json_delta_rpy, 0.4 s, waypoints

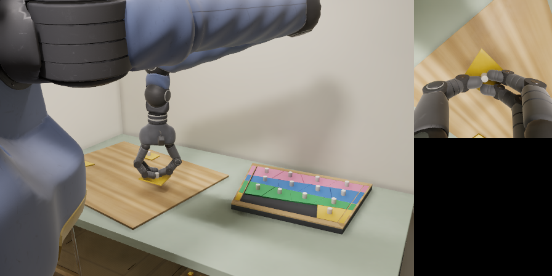R 653 -211 57, -3 4 -100, -28 96 5, 1, tips 0 -13 158, 15 16 160, -15 5 157. Base. Camera -516 -470 600, 94 8 -33, 8 -100 0

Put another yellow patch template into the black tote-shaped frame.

{"arm": {"position": {"x": -35.4, "y": -149.4, "z": 0.5}, "rotation": {"roll": -0.6, "pitch": 0.2, "yaw": 2.1}, "grip": 0.00, "thumb": {"thumb_x": 0.0, "thumb_y": 4.2, "thumb_z": -2.4}, "index": {"index_x": 0.0, "index_y": -6.2, "index_z": -2.5}, "middle": {"middle_x": 0.0, "middle_y": 0.2, "middle_z": 0.2}}}
